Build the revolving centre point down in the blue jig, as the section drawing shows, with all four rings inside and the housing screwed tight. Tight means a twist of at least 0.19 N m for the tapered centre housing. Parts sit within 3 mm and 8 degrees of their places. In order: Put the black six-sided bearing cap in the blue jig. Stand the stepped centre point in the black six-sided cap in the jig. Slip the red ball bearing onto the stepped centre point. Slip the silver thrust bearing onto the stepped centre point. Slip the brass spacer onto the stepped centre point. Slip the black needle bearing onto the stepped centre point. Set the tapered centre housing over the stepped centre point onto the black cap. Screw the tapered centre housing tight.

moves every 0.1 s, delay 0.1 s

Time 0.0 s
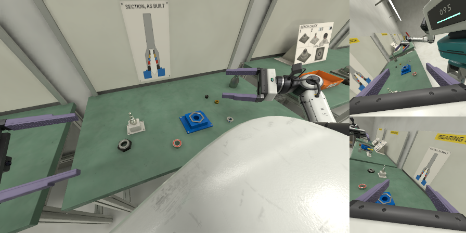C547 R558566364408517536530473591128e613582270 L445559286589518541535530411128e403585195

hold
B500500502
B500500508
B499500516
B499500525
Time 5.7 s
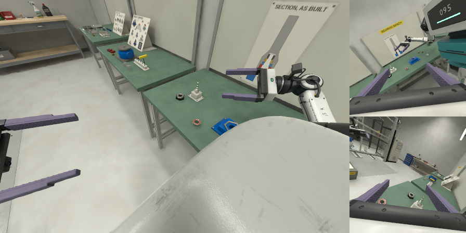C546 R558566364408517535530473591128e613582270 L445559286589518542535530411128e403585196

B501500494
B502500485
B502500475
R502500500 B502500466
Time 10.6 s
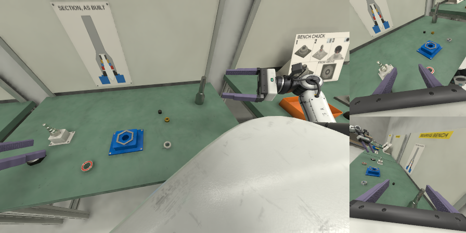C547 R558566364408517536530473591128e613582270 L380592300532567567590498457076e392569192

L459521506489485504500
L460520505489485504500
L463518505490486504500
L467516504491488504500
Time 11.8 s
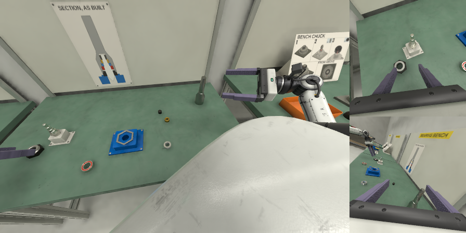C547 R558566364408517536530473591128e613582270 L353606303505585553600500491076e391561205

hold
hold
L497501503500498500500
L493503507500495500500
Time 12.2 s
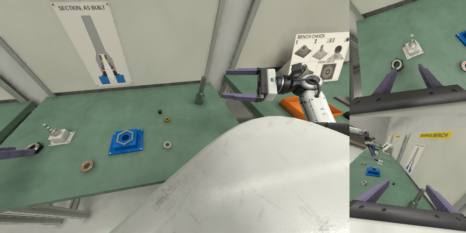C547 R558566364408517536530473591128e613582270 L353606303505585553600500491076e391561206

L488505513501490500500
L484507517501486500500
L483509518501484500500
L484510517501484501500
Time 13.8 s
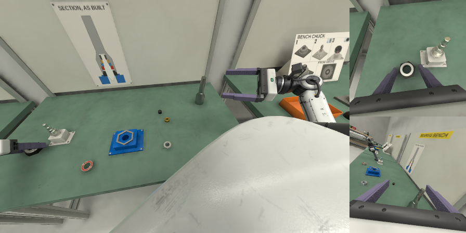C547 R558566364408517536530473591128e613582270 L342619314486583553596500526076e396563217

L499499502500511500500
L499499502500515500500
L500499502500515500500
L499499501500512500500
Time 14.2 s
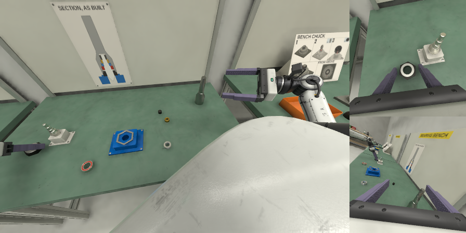C547 R558566364408517536530473591128e613582270 L342619314497583555600499507076e397557224

L501500500500509501500
L502500500500505501500e506483518
L500501499499502500500
hold
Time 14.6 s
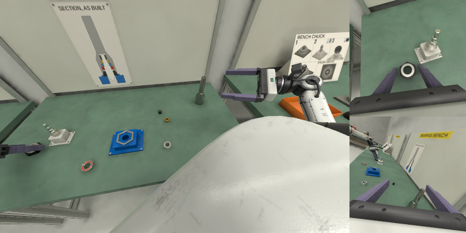C547 R558566364408517536530473591128e613582270 L343619315501583555600500498076e400549232

hold
hold
L500500500e500503497
Le499505496
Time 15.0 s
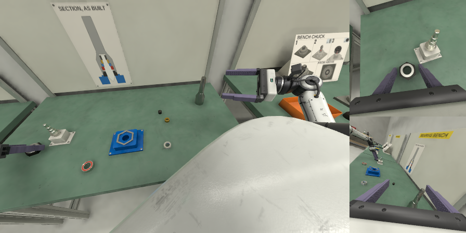C547 R558566364408517536530473591128e613582270 L343619314501584555600500498076e400549232

L500501500
hold
hold
hold
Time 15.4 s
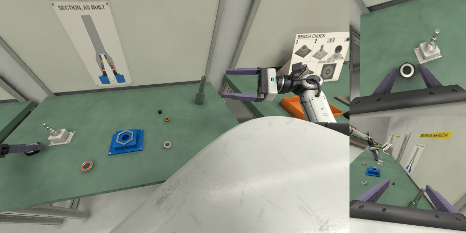C547 R558566364408517536530473591128e613582270 L343618314501584555600500498076e400549231

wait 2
L500500500500500500460
L500500500500500500460
L500500500500499500460
hold
L500501499500500500500
L500500500500500500460
L500500500500500500490
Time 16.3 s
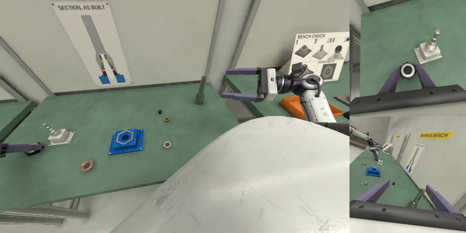C547 R558566364408517536530473591128e613582270 L343618314501584555600500499056e400550231

L500500500500500500490
L500496500500500500490
L500489500
L504484498501499500500
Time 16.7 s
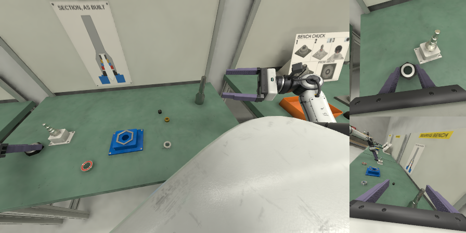C547 R558566364408517536530473591128e613582270 L343618314501584554600500499056e399551229

L512486494501498500500
L518488491
L525489490501499500500
L533492486
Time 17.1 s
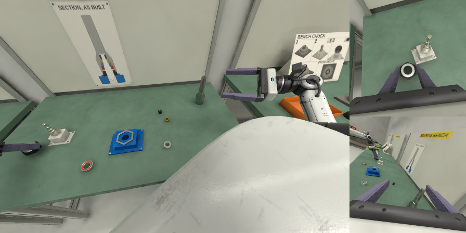C547 R558566364408517535530473591128e613582270 L348612312499584555600501501056e394562213

L540494484501499499500
L545493484500498499500
L549493487500498499500
L552493493500498499500
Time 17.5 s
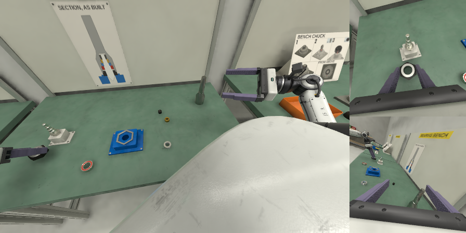C547 R558566364408517535530473591128e613582270 L366610305497584555600501505056e393569197

L552493499500498499500
L552493507501498499500
L551493512501498499500
L550493517500498500500
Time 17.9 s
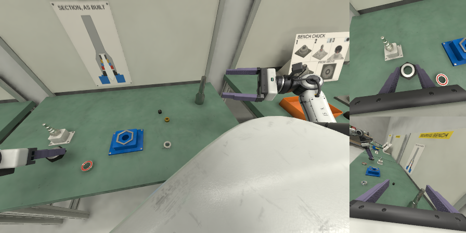C547 R558566364408517535530473591128e613582270 L388608305495584555600500509056e395573197

L548493520500498500500
L548493521500498500500
L548493520500498499500e517508532
L548493520501498499500e519507533
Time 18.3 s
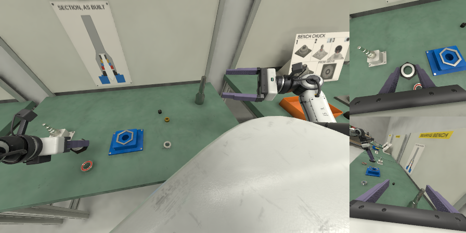C547 R558566364408517536530473591128e613581270 L409605313493584554599500512056e400576210

L548494520501498500500
L548494520501497500500
L547494519
L545495518500498500500
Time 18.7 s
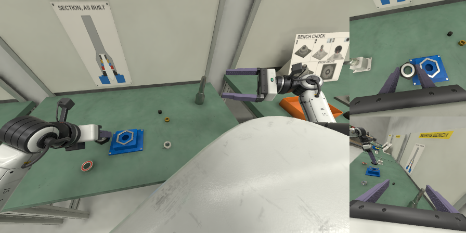C547 R558566364408517536530473591128e613582270 L430603322491583554599500517056e409577224

L540497517500498500500
L529503512500498500500e514495519
L517508507e504494509
L507510503e500498501
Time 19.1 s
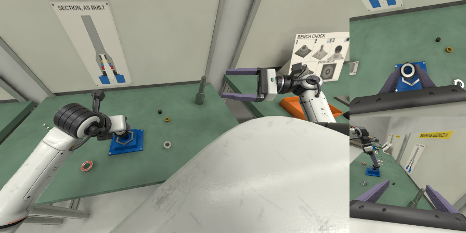C547 R558566364408517536530473591128e613582270 L445604328489584554598501520056e415575233

L503510500e500503498
hold
hold
hold
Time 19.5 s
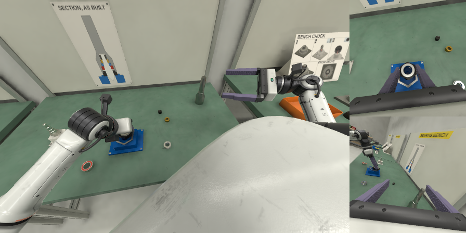C547 R558566364408517536530473591128e613582270 L446607329489584554598500519056e416576233

hold
L499500499
L499501498500502500500
L500501496500503500500
L500500495
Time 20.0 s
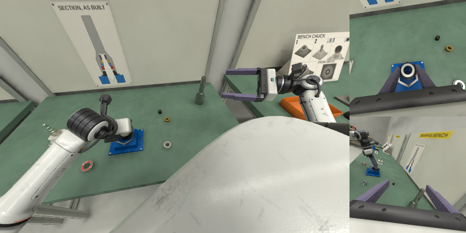C547 R558566364408517536530473591128e613582270 L446607328490584554598500518056e415576232

L499499495
L499499496
L499499496
L499499495
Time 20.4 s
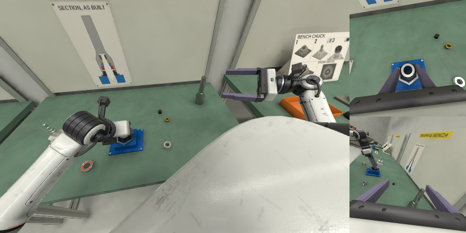C547 R558566364408517535530473591128e613582270 L446607326491584554599500517056e414577230

L499500496
L500502498
L501504499
L500504499
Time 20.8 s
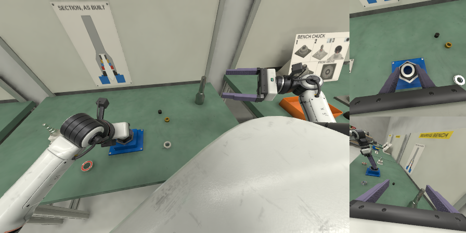C547 R558566364408517536530473591128e613582270 L446608325491584554599500517056e413577229

L500503500
L500502500
hold
hold
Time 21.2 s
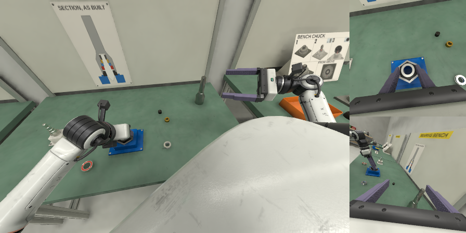C547 R558566364408517536530473591128e613582270 L446610325491584554599500517056e413578229

L500500500500500500514
hold
hold
hold
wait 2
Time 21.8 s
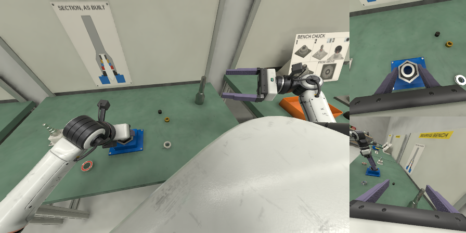C547 R558566364408517536530473591128e613582270 L446609325491584554599500517070e413578229

L500498500
L499490500500499500500
L495483500500497500500
L484481500500495500500
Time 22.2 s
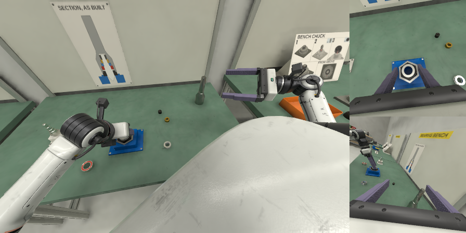C547 R558566364408517536530473591128e613582270 L445606325490584554598500519070e413576230

L471481502500494500500
L457486502500493500500
L448489503500492500500
L444490503500491500500
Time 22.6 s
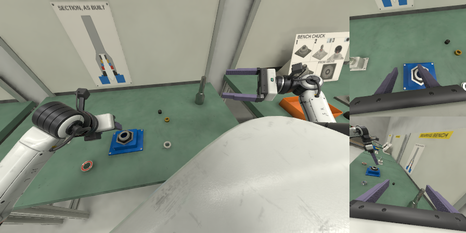C547 R558566364408517536530473591128e613582270 L428599326484584553596500529070e408571228

L443491503500491500500
L443491503500491501500
L443490503500491501500
L443490502500491500500
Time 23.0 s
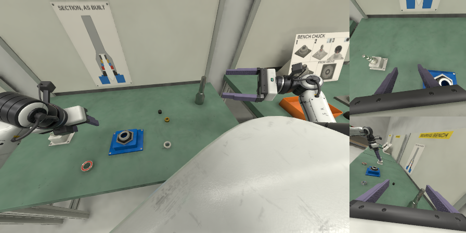C547 R558566364408517536530473591128e613582270 L403595327477584550591500542070e403566226

L444490502500491500500
L444491503500492501500
L445490503501492501500
L448491502501492501500
